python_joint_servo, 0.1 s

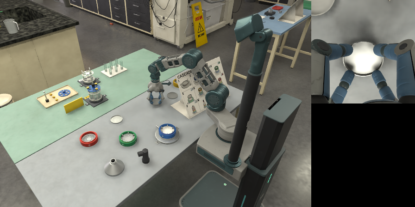R joints 23 -37 34 89 0 56 -77, 636 35 27, 0 0 -100, 0 100 0, 58, tips 0 -38 157, 39 0 157, 0 39 157, -39 0 157. Torso joints 594. Base. Camera -385 1005 1063, 58 -55 -61, -70 -71 -2
arm.servo_j([0.405, -0.637, 0.598, 1.562, -0.001, 0.983, -1.338])
arm.gripper.move(0.058)
arm.move_thumb(0.000, -0.038, 0.157)
arm.move_index(0.039, 0.000, 0.157)
arm.move_middle(0.000, 0.039, 0.157)
arm.move_ring(-0.039, 0.000, 0.157)
torso.move(0.594)
base.move(0.000, 0.000, 0.000)

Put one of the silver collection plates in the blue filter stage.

arm.servo_j([0.386, -0.626, 0.566, 1.529, 0.001, 1.047, -1.331])
arm.gripper.move(0.043)
arm.move_thumb(0.000, -0.026, 0.153)
arm.move_index(0.020, 0.000, 0.151)
arm.move_middle(0.000, 0.020, 0.151)
arm.move_ring(-0.021, 0.000, 0.151)
